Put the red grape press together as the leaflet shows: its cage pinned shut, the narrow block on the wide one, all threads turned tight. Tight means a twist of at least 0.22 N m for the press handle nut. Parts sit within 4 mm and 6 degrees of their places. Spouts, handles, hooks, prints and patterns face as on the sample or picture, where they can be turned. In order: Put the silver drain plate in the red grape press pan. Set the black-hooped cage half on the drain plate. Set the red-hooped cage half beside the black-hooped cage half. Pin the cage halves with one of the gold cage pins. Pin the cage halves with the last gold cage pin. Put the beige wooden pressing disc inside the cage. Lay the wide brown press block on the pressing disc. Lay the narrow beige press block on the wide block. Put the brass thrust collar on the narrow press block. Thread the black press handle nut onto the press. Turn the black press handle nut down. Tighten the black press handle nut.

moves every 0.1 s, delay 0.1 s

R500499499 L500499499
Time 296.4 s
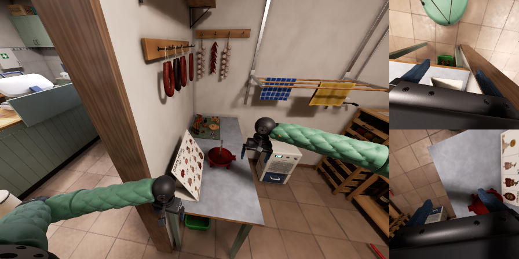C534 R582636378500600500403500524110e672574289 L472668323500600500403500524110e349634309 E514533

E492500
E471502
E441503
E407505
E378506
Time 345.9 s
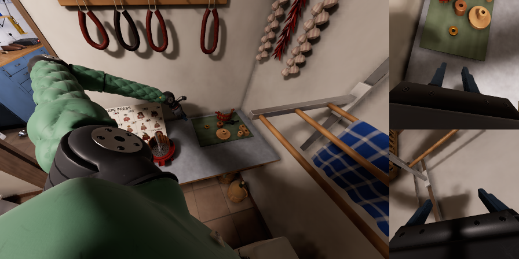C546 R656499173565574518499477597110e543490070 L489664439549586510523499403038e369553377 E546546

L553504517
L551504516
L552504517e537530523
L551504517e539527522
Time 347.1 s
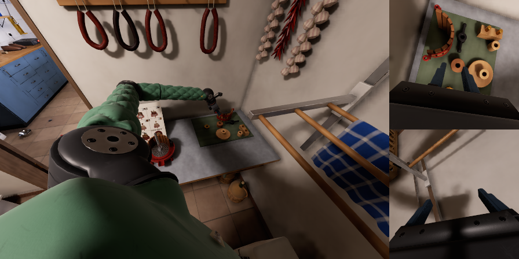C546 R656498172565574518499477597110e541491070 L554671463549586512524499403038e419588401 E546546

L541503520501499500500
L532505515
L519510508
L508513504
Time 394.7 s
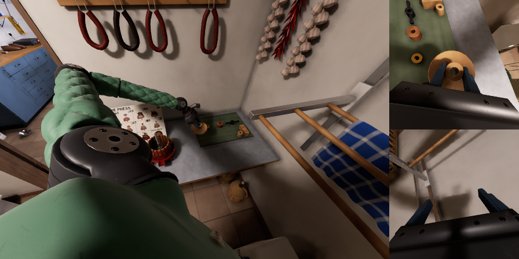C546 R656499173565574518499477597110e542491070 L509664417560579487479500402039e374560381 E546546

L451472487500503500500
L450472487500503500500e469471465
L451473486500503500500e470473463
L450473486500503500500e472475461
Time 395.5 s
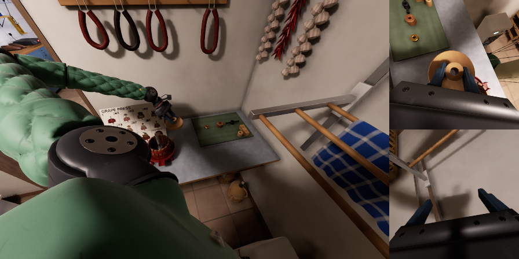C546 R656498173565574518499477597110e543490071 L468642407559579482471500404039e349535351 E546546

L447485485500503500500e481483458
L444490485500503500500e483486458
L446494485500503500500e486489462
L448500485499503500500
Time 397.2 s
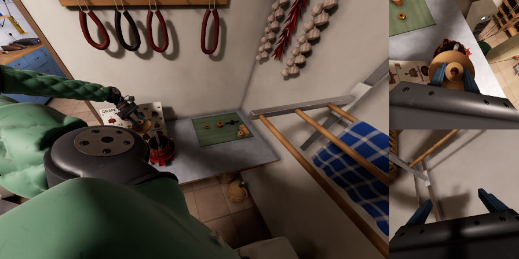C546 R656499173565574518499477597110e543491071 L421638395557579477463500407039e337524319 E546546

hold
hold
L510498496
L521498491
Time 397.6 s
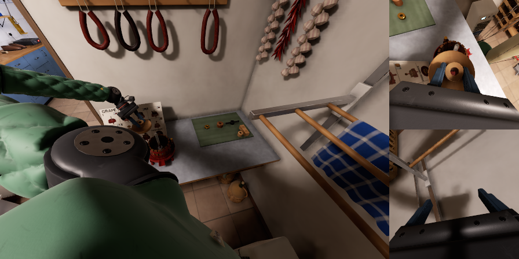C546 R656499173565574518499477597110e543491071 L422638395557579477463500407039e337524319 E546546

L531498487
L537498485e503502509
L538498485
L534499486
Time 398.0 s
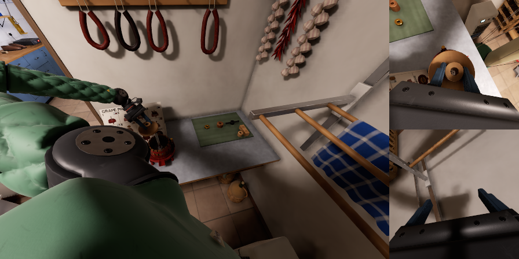C546 R656499173565574518499477597110e543490071 L435638390557579477463500407039e338523322 E546546

L524503490
L514507494499500499500
L506509497
L502510499500500500500
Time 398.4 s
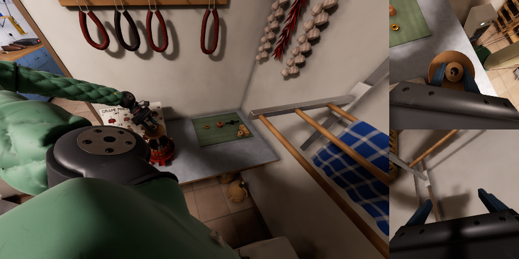C546 R656499173565574518499477597110e543490071 L443641386558578476463499407039e339524328 E546546

L501513499
L501516499
L501524499
L501533500
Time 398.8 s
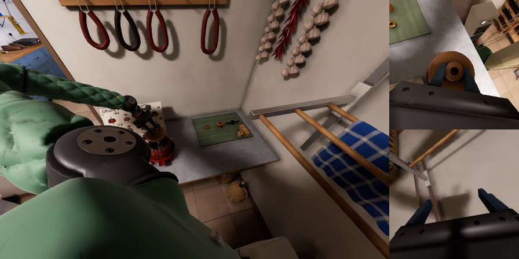C546 R656499173565574518499477597110e543490071 L444647386557579477463499407039e340526331 E546546

L501539499
L502540499
L502541499e508521523
L502538499e508521521
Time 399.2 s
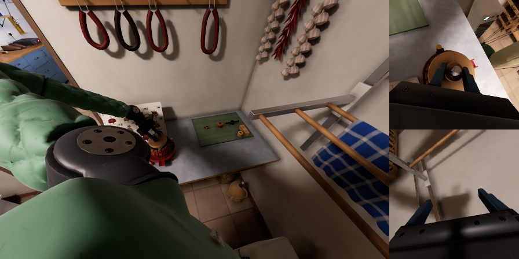C546 R656499173565574518499477597110e543490071 L444664386558578476463499407038e343532339 E546546

L501531499
L501522499
L501515500
L501510499500500500516
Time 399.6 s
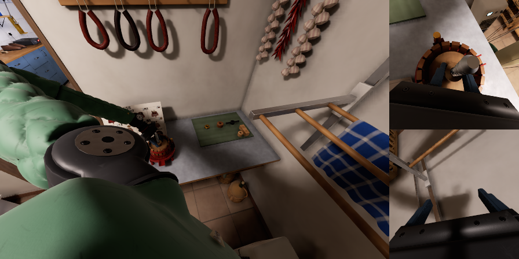C546 R657498173565574518499477597110e543490071 L444677386557578477463499407038e347540347 E546546

L501504499
hold
hold
hold
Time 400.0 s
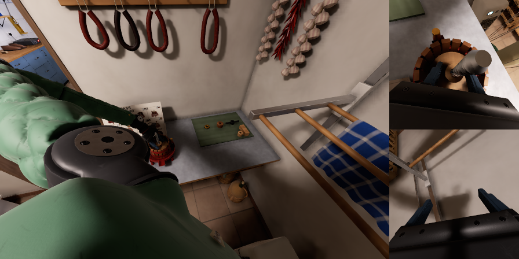C546 R656498173565574518499477597110e543490071 L444678386557578476463499407054e347540349 E546546

L500499500
hold
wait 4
L500498499
L500498498
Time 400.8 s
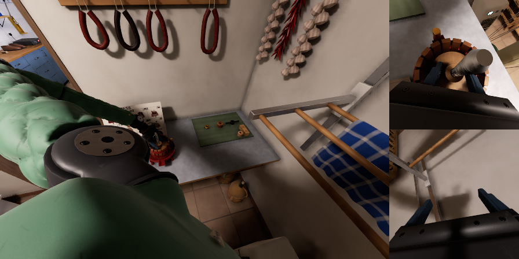C546 R656498173565574518499477597110e543490071 L444678386557578476463499407054e347540349 E546546

hold
hold
hold
L495490502
L488481504
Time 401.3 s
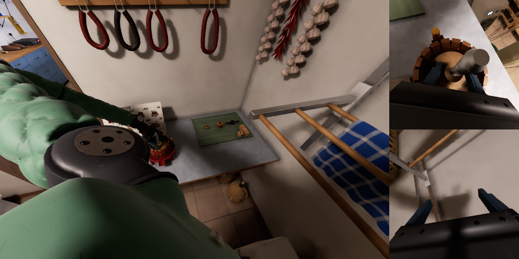C546 R656498173565574518499477597110e543490071 L444678386557578476463499407054e347540348 E546546

L482472507
L480467511500500500526
L486468521
L497474531e498501497
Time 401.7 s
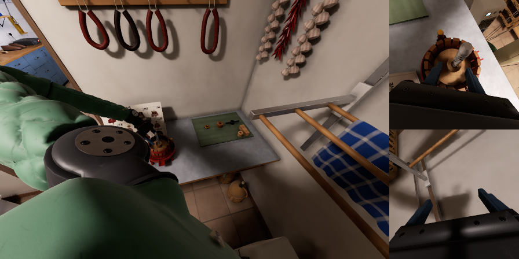C546 R657498173565574518499477597110e543490071 L437668389557578477463499407054e343535340 E546546

L513482540
L526490545
L539499538501500501500
L548505530501500501500
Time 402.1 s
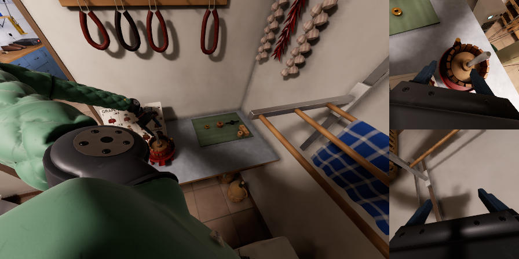C546 R656499173565574518499477597110e543490071 L443660407557578476463499407080e348539349 E546546

L551508523
L552509521
L551510520501500501500
L550510519
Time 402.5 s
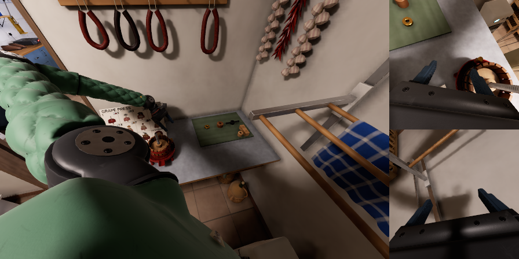C546 R657499173565574518499477597110e543491070 L461664416557579476463499407080e355545361 E546546

L552510521
L551509521
L551510521501499501500
L550509520
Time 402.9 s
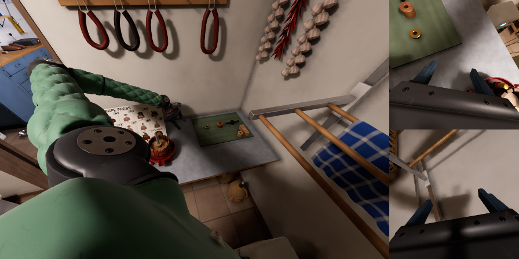C546 R656499173565574518499477597110e543490070 L485669426556580477463499407080e371557378 E546546

L551509519
L550509520501500500500e538521528
L549510520501500501500e542519528
L550508521
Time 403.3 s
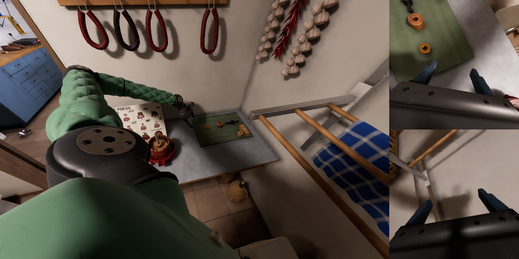C546 R656499173565574518499477597110e542491070 L504674433555580477463499407080e383565387 E546546

L549510520501500501500
L551510521
L551510521
L551509520
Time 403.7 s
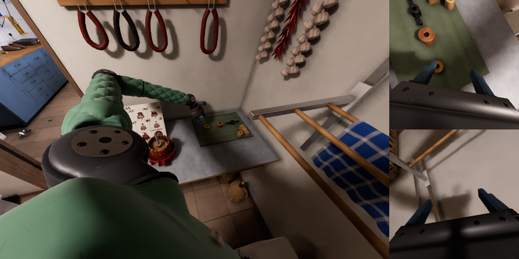C546 R656499172565574518499477597110e541491070 L528679444554581477463499407080e406575399 E546546

L549508521e550515517
L548508522501500501500
L542508520
L534511516
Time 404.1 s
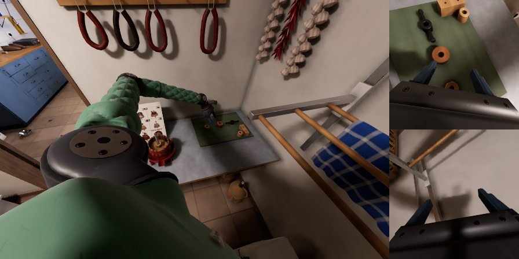C546 R656499172565574518499477597110e541491069 L546683452554581477463499407080e422580404 E546546

L520513511501499500500
L508514504
L501509501
L500502499501500500500
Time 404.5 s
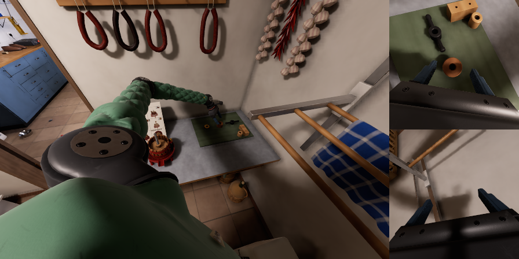C546 R655499172564574518499477597110e540491069 L555689457553582478463499407080e433586406 E546546

hold
hold
L502506498
L504513498
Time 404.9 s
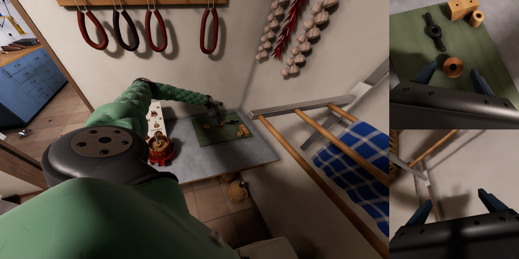C546 R655499172565574518499477597110e541491069 L556690457553582479463500407080e434586406 E546546

L505516497
L505514498
L506512496
L505510497
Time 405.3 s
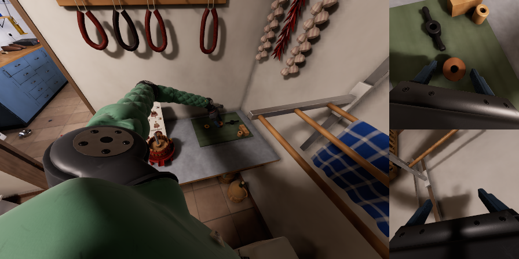C546 R655499172565574518499477597110e540491069 L558698456553582479463500407080e438591405 E546546

L502505498
hold
L500498499
L500498499500500500460
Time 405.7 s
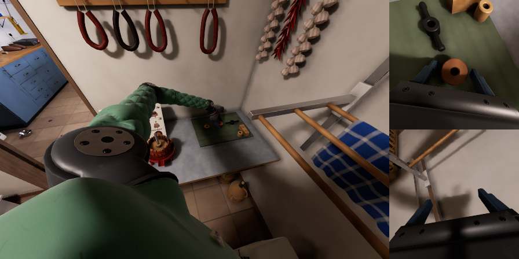C546 R655499172565574518499477597110e540491069 L559700456553582479463500407080e439592405 E546546

L500498499500500500460
L500498499500500500460
L500498499500500500460
L500498499500500500490
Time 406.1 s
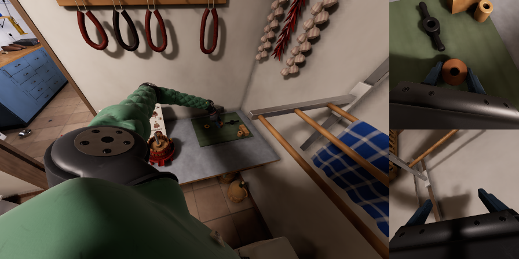C546 R655499172565574518499477597110e540491069 L559700456553582478463500407054e439592405 E546546

L500498498500500500490
L500498498501500500490
L500498499
L500498499500500500500
hold
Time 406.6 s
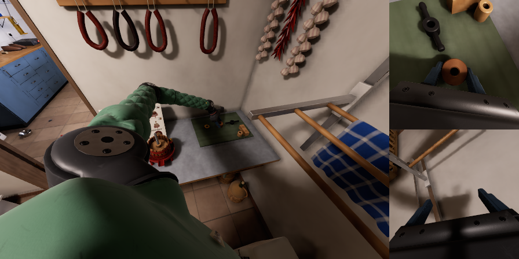C546 R655499172565574518499477597110e540491069 L559700456553582479463500407054e439592405 E546546

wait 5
L499498499
hold
hold
hold
L499487499
L497476497
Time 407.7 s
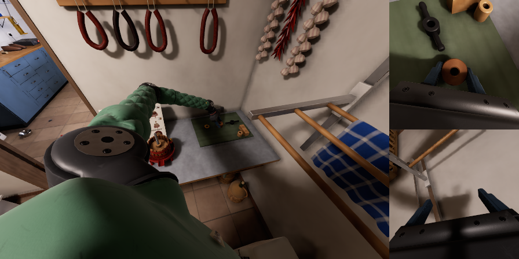C546 R655499172565574518499477597110e540491069 L559699456553582479463500407054e438591405 E546546

L490469494e484481502
L480469488e475479500
L467471482e463479496
L458476477e456481492
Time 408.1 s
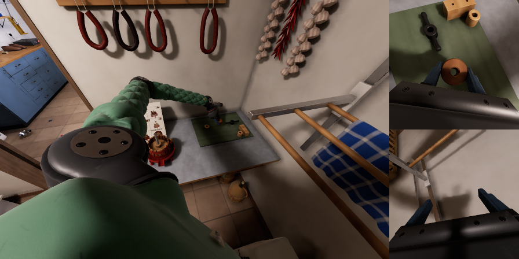C546 R655499172565574518499477597110e540491069 L553688453553582479463500407054e431585405 E546546

L453478475e453481489
L453478474
L452477474
L453477474
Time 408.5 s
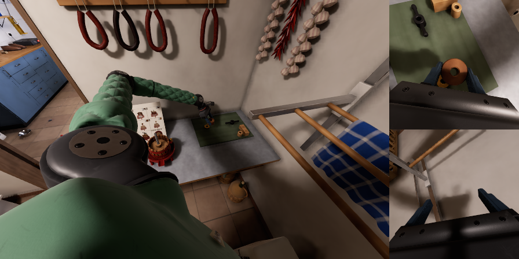C546 R656498172565574518499477597110e541491070 L531678442553582479463500407054e405573399 E546546

L454478475
L453478475
L452477474
L452477473
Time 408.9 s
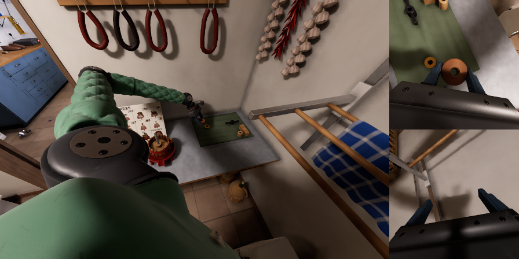C546 R656499172565574518499477597110e541491070 L514670433553582479463500407054e390567392 E546546

L454477474
L453477475
L454477475
L452477474
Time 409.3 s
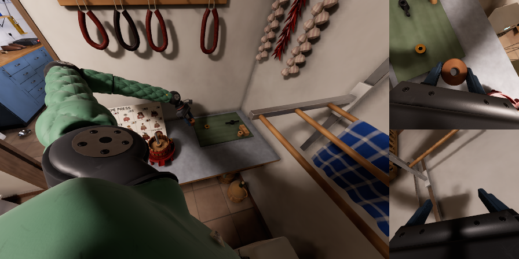C546 R656498173565574518499477597110e542491070 L494662423553582479463500407054e372558379 E546546

L453477474e464480462
L453477474e464481458
L454477474
L454478474
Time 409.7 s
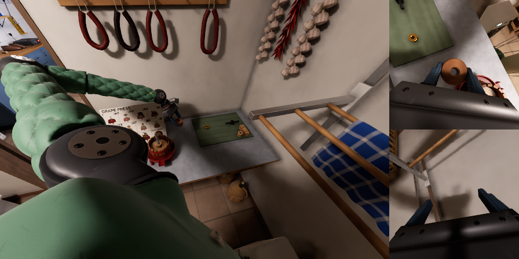C546 R656499173565574518499477597110e543491070 L472652411553582479463500407054e353546359 E546546

L453477474
L454478475
L452480474e475482450
L453484474e477486449
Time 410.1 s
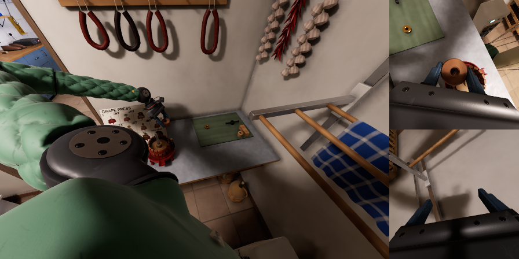C546 R657499173565574518499477597110e543491071 L455644403553582479463500407054e345539344 E546546

L453490474
L457496476
L467500482
L479502488
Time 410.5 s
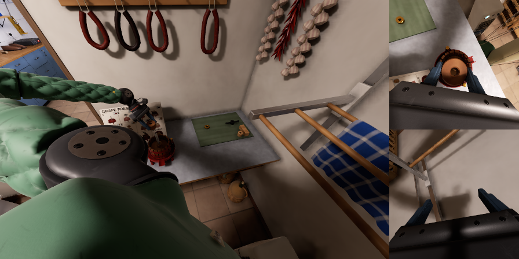C546 R656498173565574518499477597110e543490071 L434641392554582479463500407054e336532322 E546546

L491501495
hold
L501499500
hold
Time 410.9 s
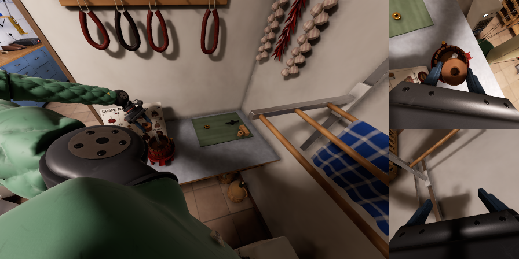C546 R656498173565574518499477597110e543490071 L431641391553582479463500407054e335531319 E546546

hold
hold
L502499500
hold
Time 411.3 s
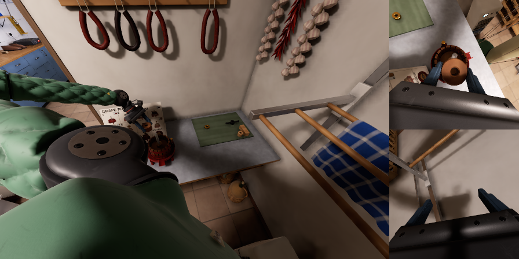C546 R656499173565574518499477597110e543490071 L431641391553582479463500407054e335531319 E546546

L502499500
L502499500
hold
hold
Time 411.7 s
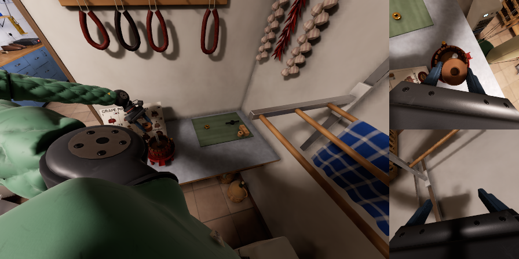C546 R656499173565574518499477597110e543490071 L432642391553582479463500407054e335531320 E546546

L510499496
L519499492e501503505
L526499490
L527500490
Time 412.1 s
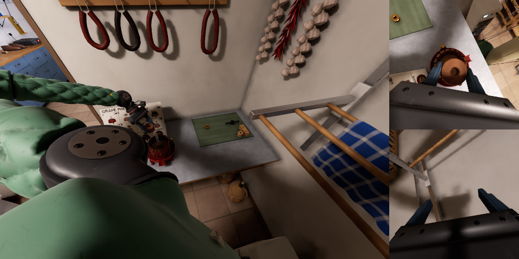C546 R656499173565574518499477597110e543491071 L436642389553582479463500407054e336531321 E546546

L522504492
L512507496
L504510498
L502511499
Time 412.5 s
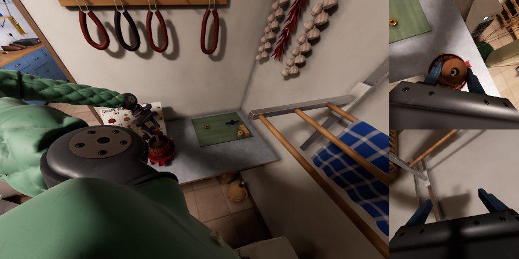C546 R656499173565574518499477597110e543490071 L443644386553582479463500407054e337532325 E546546

L501512499
L501514499
L501523499
L501531500e504513515
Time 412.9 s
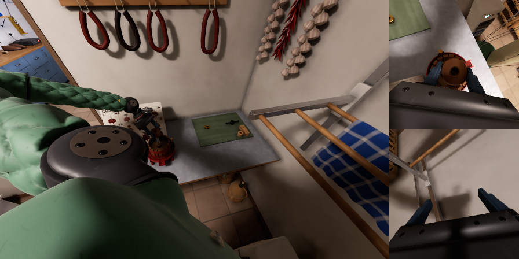C546 R656499173565574518499477597110e543490071 L444651386553582479463500407054e338533329 E546546

L502535500
L502535500
L502528499
L502520499
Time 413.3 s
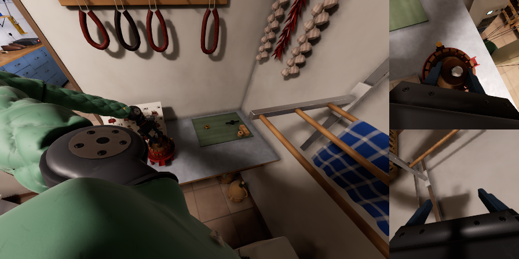C546 R656498173565574518499477597110e543490071 L444665386554582479463500407054e341538336 E546546

L502512499
L502508499500500500516
hold
L502500500
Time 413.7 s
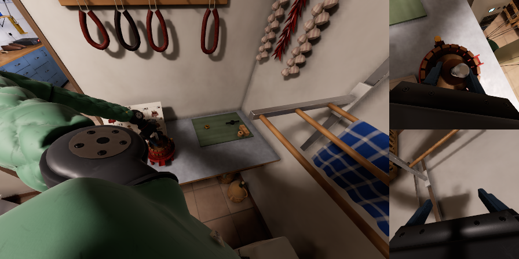C546 R657499173565574518499477597110e543491071 L444671386553582479463500407062e343540340 E546546

hold
hold
hold
L500498499
